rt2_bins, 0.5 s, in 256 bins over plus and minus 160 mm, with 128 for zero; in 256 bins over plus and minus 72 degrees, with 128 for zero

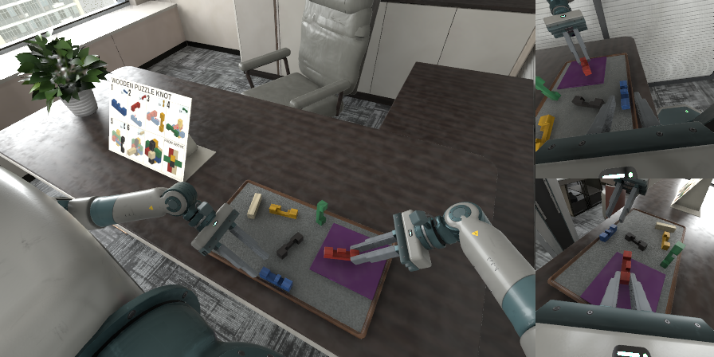R 520 -225 53, -28 71 -64, 93 37 0, 21. L 374 -16 59, 2 -82 -58, -100 -2 0, 44. Base. Camera 98 -269 746, 57 40 -72, 51 -86 -8

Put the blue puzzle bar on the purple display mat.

0 128 128 128 128 128 128 234 129 116 108 128 128 127 167 128 128 128
